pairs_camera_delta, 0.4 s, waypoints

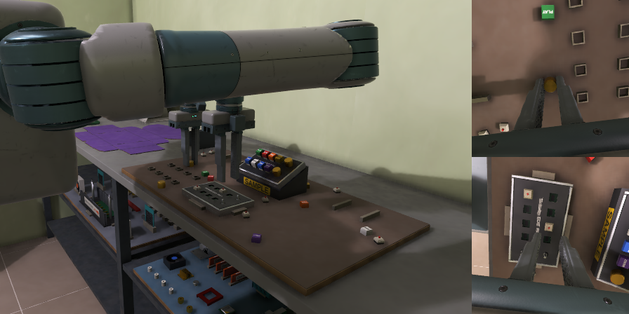R -20 46 974, -2 96 28, 79 -15 59, 32. L -148 14 1253, -3 96 28, -79 15 -59, 20. Base. Camera 397, 3 -96 -28

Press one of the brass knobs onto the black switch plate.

R: position x=+101 y=-41 z=-17 rotation rx=-0.2 ry=+6.3 rz=+1.9 | L: position x=+10 y=-39 z=-39 rotation rx=-0.2 ry=-0.1 rz=+0.1 grip=-10 | base forward=+0 left=+0 turn_left=+0.0
